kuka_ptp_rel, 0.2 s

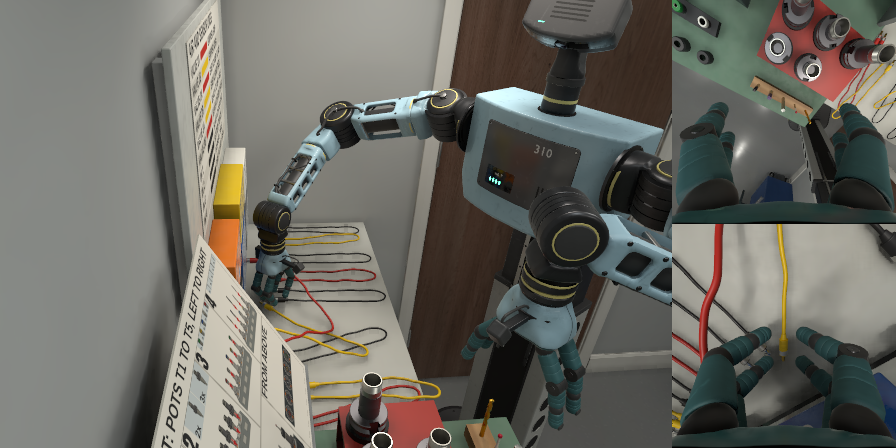R joints 58 66 -90 85 79 -60 4, 439 -395 859, 0 2 -100, 95 32 0, 25, tips 19 -21 131, 19 20 131, -19 21 131, -19 -20 131. L joints 80 56 -63 102 -92 109 -46, 472 270 1175, 0 0 -100, 0 -100 0, 112, tips 19 66 131, 19 -66 131, -19 -66 131, -19 66 131. Torso joints 825. Base. Camera 952 484 1646, -54 -68 -49, -80 60 5

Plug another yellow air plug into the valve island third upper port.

R: PTP_REL {A1 -1.54, A2 -2.80, A3 -0.61, A4 -4.04, A5 0.14, A6 2.23, A7 0.26}
L: PTP_REL {A1 0.03, A2 -0.07, A3 -0.01, A4 -0.12, A5 -0.02, A6 0.03, A7 -0.05}
